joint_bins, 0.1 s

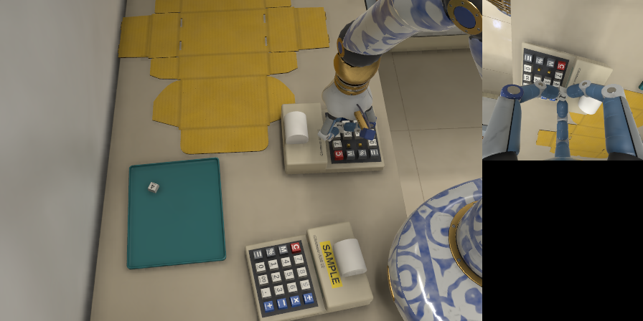R joints 29 28 -27 129 28 28 -62, 272 -281 115, 1 0 -100, 96 -27 1, 17, tips 0 -15 132, 14 8 133, -15 8 133. Torso joints 593. Base. Camera 454 247 974, 2 -48 -88, -100 4 -4

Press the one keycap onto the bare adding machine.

147 133 141 133 132 115 103 3 128 128 128 128 128 128 128 128 128 128 128 128 128
